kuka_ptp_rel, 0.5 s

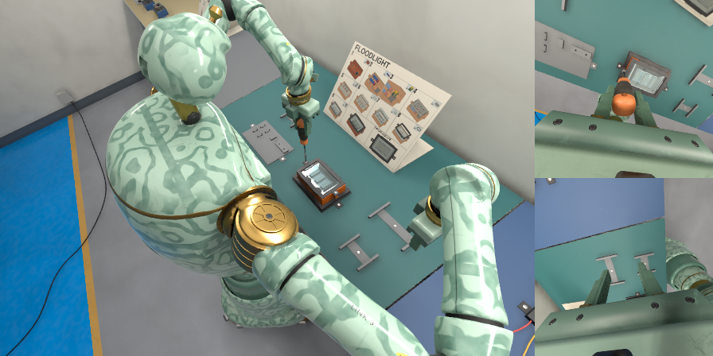R joints 73 80 -62 124 130 -118 -6, 369 -367 231, 0 0 -100, -100 0 0, 48. L joints 122 27 -115 124 125 -79 123, 362 90 229, 1 0 -100, 19 -98 0, 33. Torso joints 347. Base. Camera 36 -443 855, 17 57 -81, 84 -51 -18

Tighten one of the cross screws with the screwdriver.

L: PTP_REL {A1 -6.47, A2 1.68, A3 6.83, A4 -0.42, A5 -0.06, A6 -8.11, A7 -38.84}
L: GRIP(22.7)
